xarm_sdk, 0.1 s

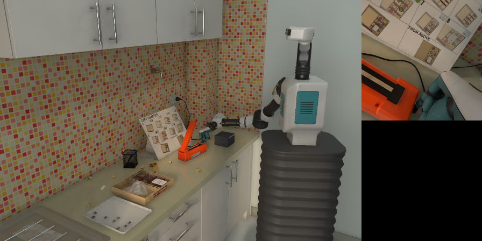R 479 -598 47, 7 9 -99, 83 -56 1, 0, tips 21 44 80, 17 52 126, 6 44 75, -10 40 67, -22 39 60. Base. Camera 375 1496 860, 12 -95 -29, -99 -12 -2
arm.set_servo_cartesian([478.6, -597.8, 47.4, 179.6, -6.3, 56.0])
arm.set_gripper_position(0)
arm.move_thumb(21.3, 44.0, 80.5)
arm.move_index(16.7, 51.6, 125.6)
arm.move_middle(6.4, 43.7, 74.5)
arm.move_ring(-9.8, 40.2, 66.5)
arm.move_little(-22.3, 38.6, 59.8)
base.move(0.0, 0.0, 0.0)

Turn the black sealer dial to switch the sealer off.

arm.set_servo_cartesian([472.2, -593.2, 46.9, 179.9, -6.3, 56.0])
arm.move_thumb(21.1, 44.3, 81.1)
arm.move_index(17.7, 44.1, 123.1)
arm.move_middle(6.4, 43.7, 74.4)
arm.move_ring(-9.5, 40.0, 66.9)
arm.move_little(-22.2, 38.6, 59.7)
base.move(-0.2, 0.1, 0.0)
